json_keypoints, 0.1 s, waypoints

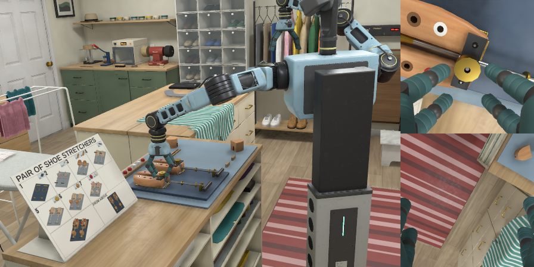R 468 63 1375, 0 0 -100, 0 100 0, 112, tips 19 -66 131, 19 66 131, -19 66 131, -19 -66 131. L 20 686 966, 0 0 -100, -16 -99 0, 34, tips 19 25 131, 19 -25 131, -19 -24 131, -19 24 131. Base. Camera -1479 617 1605, 95 -6 -31, -8 -100 -5
{"right": {"points": [467.7, 62.8, 1494.6, 467.6, -3.3, 1374.8, 467.6, 128.4, 1374.5], "thumb": [18.6, -65.9, 131.2], "index": [18.6, 65.7, 131.2], "middle": [-18.6, 65.7, 131.2], "ring": [-18.6, -65.7, 131.2]}, "left": {"points": [20.2, 685.2, 1086.3, 15.8, 659.1, 966.2, 24.4, 712.4, 966.5], "thumb": [19.0, 25.1, 131.4], "index": [18.6, -25.1, 131.2], "middle": [-18.6, -24.2, 130.8], "ring": [-18.6, 24.2, 130.8]}, "base": [0.0, 0.0, 0.000]}

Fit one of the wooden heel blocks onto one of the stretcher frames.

{"right": {"points": [467.6, 61.7, 1494.9, 467.4, -4.2, 1375.0, 467.4, 127.5, 1374.9]}, "left": {"points": [20.0, 684.8, 1107.5, 15.8, 658.3, 987.4, 24.2, 712.3, 987.7], "thumb": [19.0, 25.1, 131.5], "index": [18.6, -24.8, 131.2], "middle": [-18.6, -24.5, 130.9], "ring": [-18.6, 24.5, 130.9]}, "base": [0.1, 0.6, 0.001]}
